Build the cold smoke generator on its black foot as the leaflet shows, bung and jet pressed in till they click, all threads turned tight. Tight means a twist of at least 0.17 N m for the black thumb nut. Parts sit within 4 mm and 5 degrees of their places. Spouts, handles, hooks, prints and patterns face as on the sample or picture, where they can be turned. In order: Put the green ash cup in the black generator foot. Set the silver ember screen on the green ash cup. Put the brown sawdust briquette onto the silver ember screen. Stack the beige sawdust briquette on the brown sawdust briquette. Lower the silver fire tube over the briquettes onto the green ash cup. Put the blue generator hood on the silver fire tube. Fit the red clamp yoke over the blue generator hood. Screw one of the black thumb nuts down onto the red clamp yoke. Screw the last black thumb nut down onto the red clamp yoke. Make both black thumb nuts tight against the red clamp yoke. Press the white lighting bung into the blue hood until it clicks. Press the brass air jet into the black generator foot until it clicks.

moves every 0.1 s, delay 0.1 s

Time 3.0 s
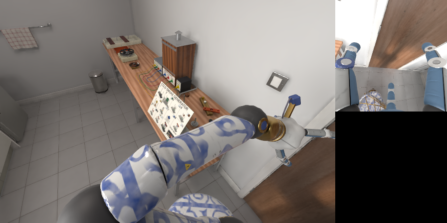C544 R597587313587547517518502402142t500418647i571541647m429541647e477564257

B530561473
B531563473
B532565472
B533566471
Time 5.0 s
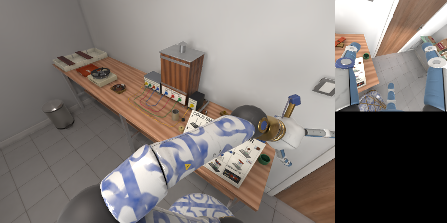C544 R597587313587547517518502402142t500418647i571541647m429541647e476564258

B512526489
B510520491
B507515494
B505510496
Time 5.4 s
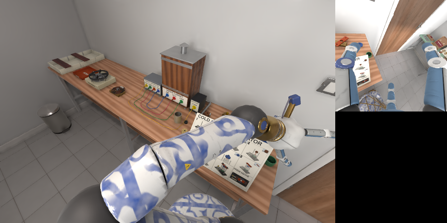C544 R597587313587547517518502402142t500418647i571541647m429541647e475564258

hold
B503502498
B509503496
B518505493
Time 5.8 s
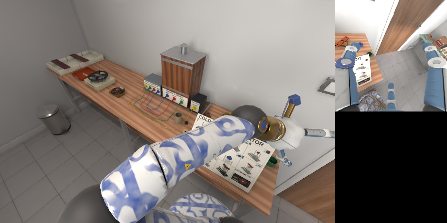C544 R597587313587547517518502402142t500418647i571541647m429541647e474564259

B526506490
B533508487
B538509484
B542510482
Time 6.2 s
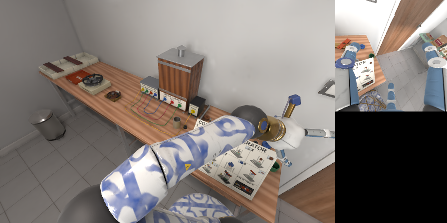C544 R597587313587547517518502402142t500418647i571541647m429541647e475564259

B544511482
B545511482
B545511482
B542510482
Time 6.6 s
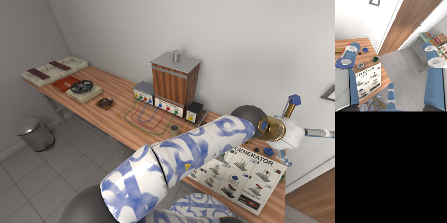C544 R597587313587547517518502402142t500418647i571541647m429541647e475564259

B537509484
B532508487
B525506490
B517504493
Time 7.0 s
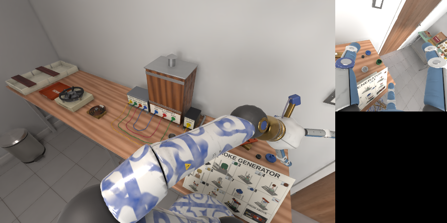C544 R597587313587547517518502402142t500418647i571541647m429541647e475564257

B509502496
hold
hold
hold
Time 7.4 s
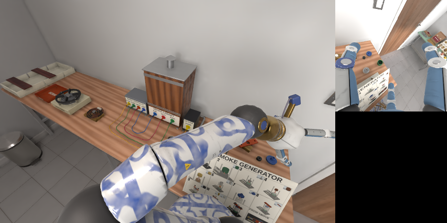C544 R597587313587547517518502402142t500418647i571541647m429541647e475564259

hold
R502499502501499501500
R506498504502498503500
R510497506503496504500
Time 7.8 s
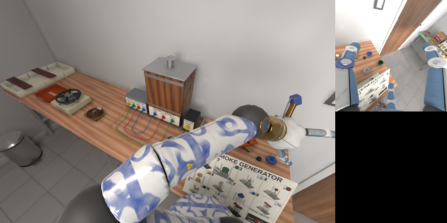C544 R598587313586547518518503402142t500418647i571541647m429541647e475563259

R515496509504495505500
R520497510505495507500
R525499510505494508500e540468490
R531502511506494508500e548467490
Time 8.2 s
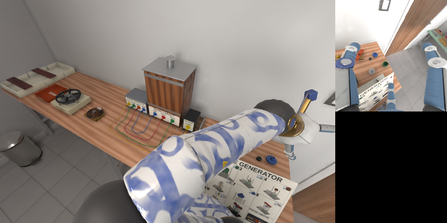C544 R605586317580554527525511404142t500418647i571541647m429541647e485553257

R537506511506495509500e554468494
R542512511505495510500e560471498
R546520510504496510500e565475502
R549529508503497509500e568481506
